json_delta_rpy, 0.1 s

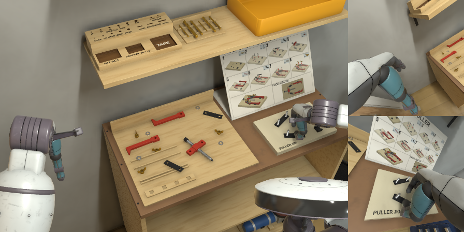R 618 -374 47, 3 1 -100, 91 -42 2, 12, tips 24 35 133, 26 81 136, 8 54 92. L 643 495 317, 0 0 -100, -100 0 0, 119, tips 22 14 152, 30 -130 154, 6 -130 154. Base. Camera -136 444 1195, 64 -26 -72, -40 -92 -2

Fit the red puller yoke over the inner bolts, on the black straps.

{"right": {"position": {"x": 0.2, "y": 0.0, "z": 10.2}}}
